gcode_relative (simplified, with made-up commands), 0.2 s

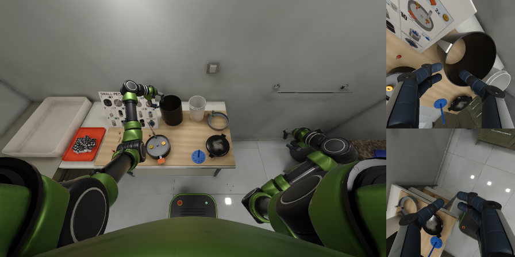R 404 -498 1156, 31 -15 -94, -87 -45 -22, 24, tips 0 -21 145, 12 20 146, -12 20 146. L 725 236 1097, 18 -23 -96, 59 -75 29, 32, tips 0 25 145, 12 -24 146, -12 -24 146. Base. Head 0 58. Camera 103 -1 1762, 53 0 -85, 0 -100 0

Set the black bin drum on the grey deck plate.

T1 G91 G1 X0.0 Y0.0 Z0.0 A0.0 B0.0 C0.0 S24.6
T2 G91 G1 X-1.6 Y-0.9 Z-16.2 A0.0 B0.0 C1.1 S31.9
